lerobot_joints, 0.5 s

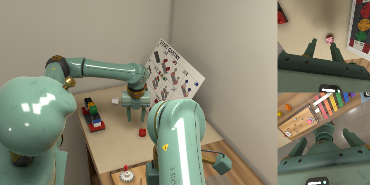R joints 138 27 -85 105 -99 126 -141, 403 -83 319, 0 0 -100, 0 -100 0, 110. L joints 81 95 -70 109 124 -105 130, 398 513 78, 0 0 -100, 99 -12 0, 44. Torso joints 214. Base. Camera 304 -441 821, 9 84 -54, 99 -10 1
{"right_j1.pos": 137.9, "right_j2.pos": 27.1, "right_j3.pos": -84.5, "right_j4.pos": 105.3, "right_j5.pos": -99.1, "right_j6.pos": 125.9, "right_j7.pos": -141.3, "right_grip.pos": 100, "left_j1.pos": 81.3, "left_j2.pos": 94.9, "left_j3.pos": -69.8, "left_j4.pos": 108.6, "left_j5.pos": 124.2, "left_j6.pos": -105.1, "left_j7.pos": 130.0, "left_grip.pos": 40, "t1.pos": 214.1, "forward.pos": 0.0, "left.pos": 0.0, "turn_left.pos": 0.0}

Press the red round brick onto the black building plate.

{"right_j1.pos": 137.9, "right_j2.pos": 27.1, "right_j3.pos": -84.5, "right_j4.pos": 105.3, "right_j5.pos": -99.1, "right_j6.pos": 125.9, "right_j7.pos": -141.3, "right_grip.pos": 100, "left_j1.pos": 78.9, "left_j2.pos": 89.4, "left_j3.pos": -71.3, "left_j4.pos": 105.1, "left_j5.pos": 119.1, "left_j6.pos": -100.1, "left_j7.pos": 124.5, "left_grip.pos": 40, "t1.pos": 214.2, "forward.pos": 0.1, "left.pos": 0.0, "turn_left.pos": 0.0}
